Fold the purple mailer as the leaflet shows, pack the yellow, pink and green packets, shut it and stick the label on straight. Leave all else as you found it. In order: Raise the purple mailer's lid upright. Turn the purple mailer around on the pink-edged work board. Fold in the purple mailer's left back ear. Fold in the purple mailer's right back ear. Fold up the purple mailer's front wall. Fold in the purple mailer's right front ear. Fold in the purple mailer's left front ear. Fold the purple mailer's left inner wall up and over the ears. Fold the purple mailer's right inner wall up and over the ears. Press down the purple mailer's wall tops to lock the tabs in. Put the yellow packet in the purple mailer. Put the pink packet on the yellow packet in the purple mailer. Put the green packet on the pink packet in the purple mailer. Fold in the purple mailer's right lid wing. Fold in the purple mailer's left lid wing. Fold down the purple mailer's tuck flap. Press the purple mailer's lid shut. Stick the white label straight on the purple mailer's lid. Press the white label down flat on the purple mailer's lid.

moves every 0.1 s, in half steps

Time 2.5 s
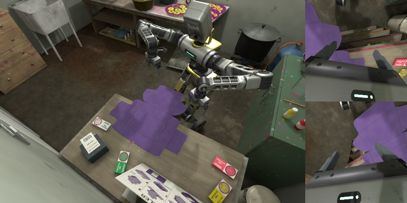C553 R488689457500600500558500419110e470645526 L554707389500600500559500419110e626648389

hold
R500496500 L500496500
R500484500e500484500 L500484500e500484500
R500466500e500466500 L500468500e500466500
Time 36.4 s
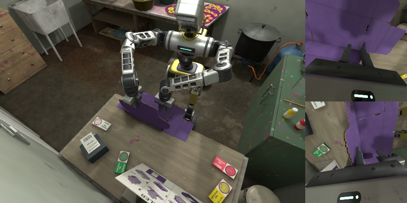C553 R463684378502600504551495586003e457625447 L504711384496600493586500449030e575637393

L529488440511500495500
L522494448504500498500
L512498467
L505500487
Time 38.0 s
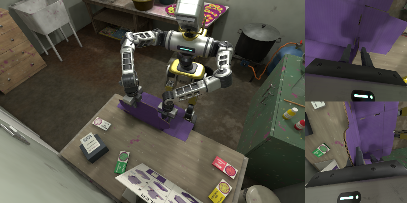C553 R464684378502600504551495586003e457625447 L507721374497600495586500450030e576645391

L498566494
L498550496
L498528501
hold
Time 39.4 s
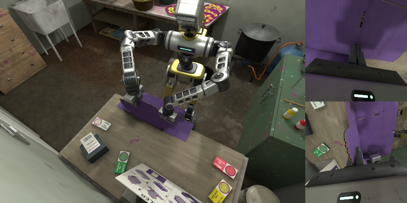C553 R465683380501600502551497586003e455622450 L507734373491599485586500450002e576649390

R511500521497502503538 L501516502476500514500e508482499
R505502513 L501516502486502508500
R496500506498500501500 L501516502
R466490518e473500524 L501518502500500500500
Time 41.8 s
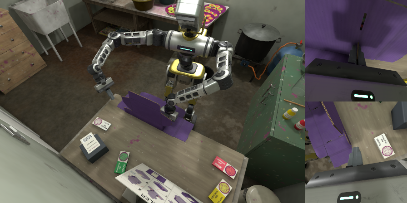C553 R422701404539583461439491422000e422650494 L507735373485596474586500449002e578647390

R508556482452422526500
R505534487470452517500
R502510495490484506500
hold
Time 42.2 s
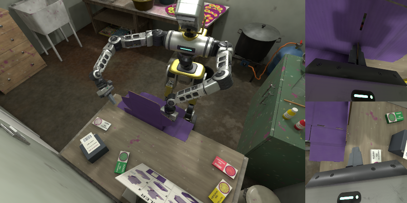C553 R423709402544579457473466410000e422655492 L507735373485596474586500449002e578647390

hold
R503526492479464511500e502508490
R510554483458430524500
R519566479452426526500
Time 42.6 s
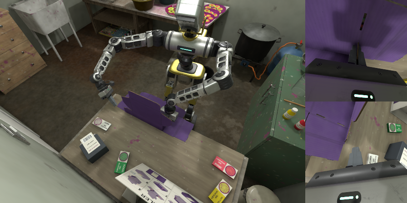C553 R424714400548576457500451413000e423658490 L507735373485596474586500449002e578647390

R535564479457434522500
R548558480475460513500
R556546483490484508500
R549524508494498511500
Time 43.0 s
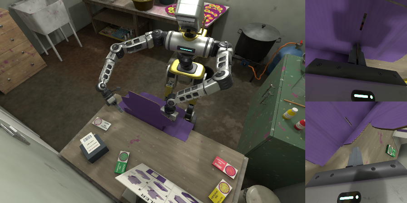C553 R434727396554573458532436430000e425665485 L507735373485596474586500449002e578647390

R537510537492504516500
R531510554491506530500
R537516554492502542500
R550510538498492548500
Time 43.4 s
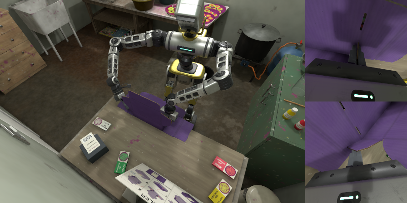C553 R442730406535580451545440434000e422661500 L507735373485595475586500449002e578647390

R560500514508482551500
R560496495517474551500e505470433
R558496483519470551500
R558496478519470546500
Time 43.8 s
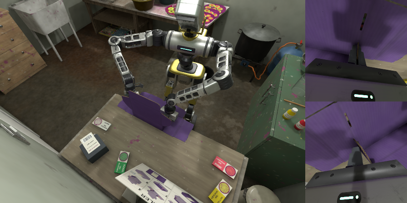C553 R455729406509593463574469441000e423655489 L507735373485595475586500449002e578647390

R557498476518472543500 L503516501498498501500
R543498463510484539500
R524496449501496534500
R506496441490500524500 L501516502
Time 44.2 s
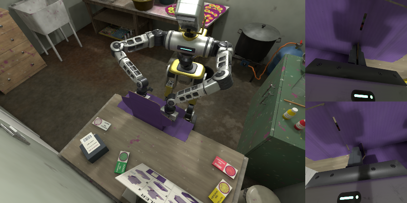C553 R464728399484594471586498449000e431652468 L507735373485595474586500449002e578647390

R499496444484500513500
R497498467489500505500
R503498492
R527494523
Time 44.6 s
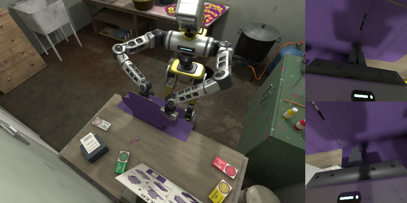C553 R464728391479591464586500449000e433653463 L507735373485595474586500450002e578647390

R554488551
R566488570501500491500e491490515
R565490579505498481500e485490526
R552496578507498471500
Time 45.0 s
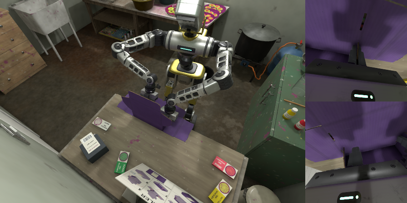C553 R478725406485592464586494450000e431651467 L507735373485595474586500449002e577647390

R538500566508498466500
R520502539506498478500
hold
hold
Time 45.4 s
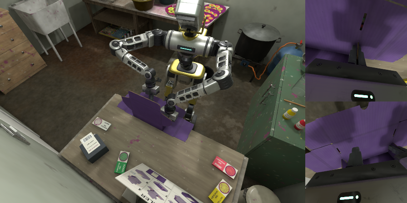C553 R483724415500595468585483450000e427652474 L507735373485595474586500449002e577647390

hold
hold
hold
R497502499
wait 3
L502516499 B500500499
R498502501 L503516497 B499500497
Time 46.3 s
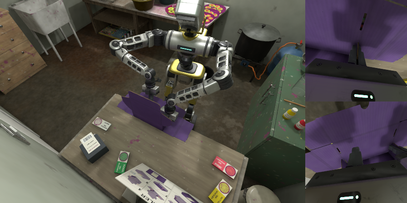C553 R483725415500595468585483450000e427652474 L507735373485595474586500449002e577647390

R494502502500502500500 L504516494498498501500 B497500493
R493500505 L505516491 B496500490
R492500506500504500500 L504516490498496501500 B495500487
R492502506 L506518484499494503500 B494500484
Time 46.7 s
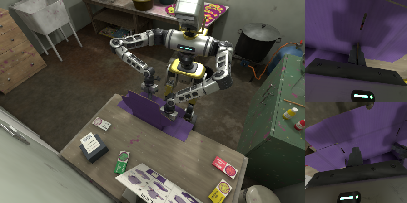C553 R480725419499595468583483446000e427652481 L506735374485596475585500448002e576647390

R492502506502502499500 L509518481499494503500 B493500482
R491502504502502499500 L512518479499494503500 B493500480
R492500502 L517518476498492501500 B492500479
R496500502500502500500 L521518474498492501500 B492500479
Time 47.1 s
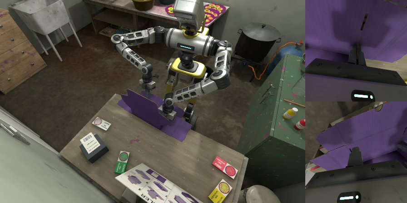C553 R475725428496595469578483440000e427652493 L503735375484596475585500447002e574647391

R498500501 L524518472498492501500 B492500479
R498502501 L524518473498490501500 B492500479
L525518472498490501500 B492500479
R501502497 L524518474498492501500 B493500481
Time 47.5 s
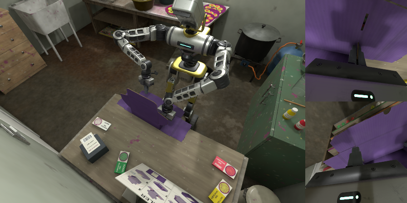C553 R473725437494595469574483435000e429652505 L503735375484595475584500446002e574647391

R501502495 L525518476498492501500 B494500483
R503502493500498500500 L525518480498492501500 B494500486
R505502492 L526518481498492501500 B495500489
R506500491500498500500 L525518483498494501500 B497501492
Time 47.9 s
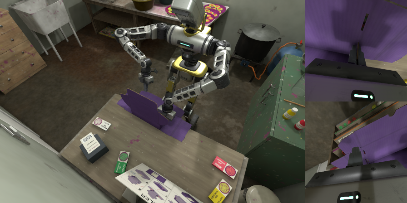C553 R472725442493595469571483432000e431652512 L503735375484595474585500447002e574647391

R505500489500496500500 L525518488500496500500 B498501496
R505500489 L524518489500496500500
R506500491500498500500 L522518490
L515518494497498499500
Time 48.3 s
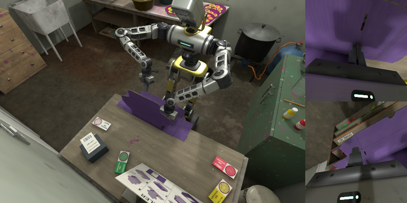C553 R473725441493595468572483433000e432652511 L506735374483595475586502449002e577646391

R501502494 L515518494
hold
hold
hold
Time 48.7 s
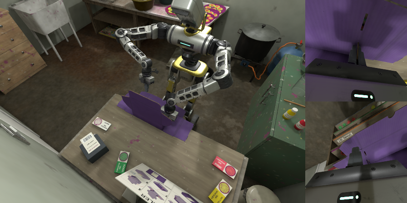C553 R473725441494595468573483433000e432652510 L506735374484595475587501450002e577646391

R535510495502492503500 L502504499499502498500
R574522491503484508500 L503506501497502499500
R593526490502480511500 L500512500497502499500
R593530490502480511500 L502516499
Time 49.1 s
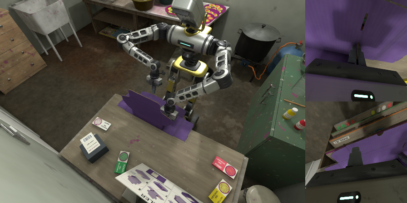C553 R489729439491595469581489442000e435655497 L506735374485595474586500449002e577646391

R578542483497484514500 L502518499
R559556477489488515500
R531564474483494514500
R505556475482498512500
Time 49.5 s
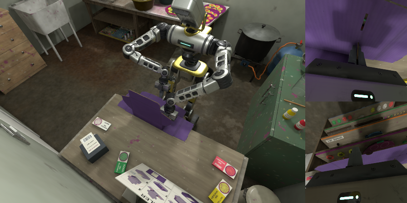C553 R499742434483590460586493449000e445665482 L506735374485595474586500449002e577646391

R495522479487500506500
R492484481
R489458483
R488448479498500501500 L502518499498502501500
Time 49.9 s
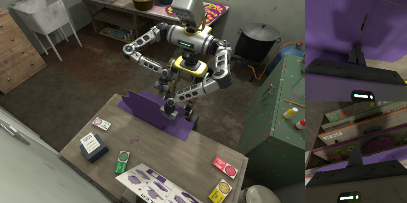C553 R498738431482588457586493449000e446665481 L506735374485595474587501450002e577646391

R484446472
R479446466
R474452462 L501518502
R469458458
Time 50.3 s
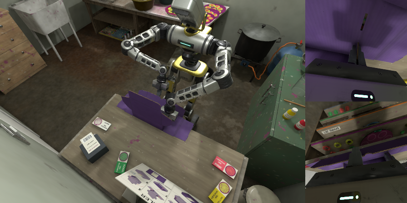C553 R494727425482588457586493450000e444657482 L506735374485595474587501451002e577646391

R468468454
R470476448e502476496
R469488441
R471502440
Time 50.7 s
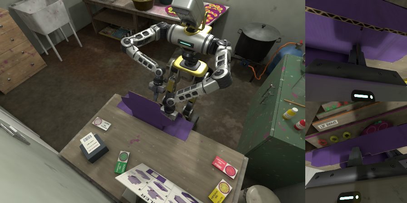C553 R488724414481588457586493449000e444653481 L506735374485595474587500451002e576646391

R472520444
R472528449
R482520466
R492502488499504498500
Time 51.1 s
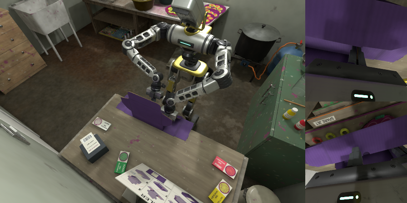C553 R484727407481588457586493449000e446655479 L507735374485595474588500452002e576646391

R503474515500520490500
R507446542503540479500
R499442566504556473500
R488454578505564468500
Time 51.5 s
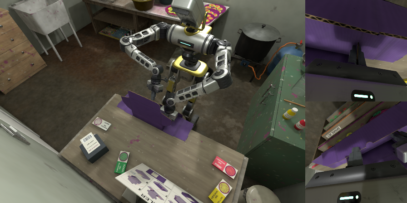C553 R485717418483592464563482424000e443652483 L506735374485595474586500450002e576646391

R477476583505568465500
R470494584506568467500
R464506578506568467500
R460514569508568466500e470512584
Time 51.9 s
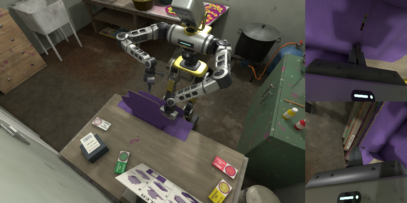C553 R478716435492596475511476404000e435654500 L506735374484595474586500449002e576646391

R452524554505568465500e477512583
R446528542506566467500
R447530536506562469500
R454528529505556472500
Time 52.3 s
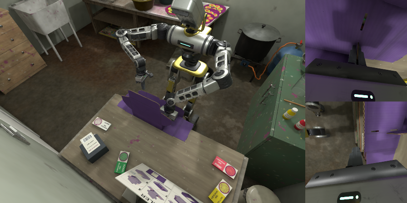C553 R467722445505598479458483411000e431658517 L506735374484595474586500449002e577646391

R472516516503534483500
hold
R499502498
hold
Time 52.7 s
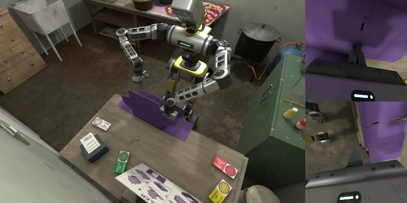C553 R464724446508598480449486415000e430659522 L506735374484595474586500449002e577646391

hold
hold
R501500497
hold
R501500497
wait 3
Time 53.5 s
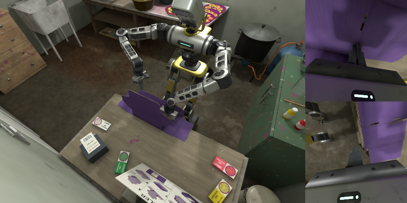C553 R465724446508598480450486415000e430659522 L506735374484595474586500449002e577646391

R500528490482502512500
R501548480467504523500
R490526471474502515500
R472494463491500504526
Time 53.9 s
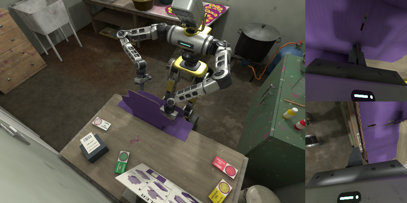C553 R464729442497593464451467419000e431663523 L506735374484595474586500449002e577646391

R474486462
R489490466500500500538
R506492467
R518492463500500500508
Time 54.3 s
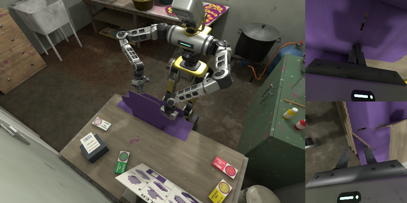C553 R461727435497593464451467420044e431662518 L506735374484595474586501450002e577646391

R530496463500500500500
R534498465e509500453
R539500471e510498454
R541500475500500500491
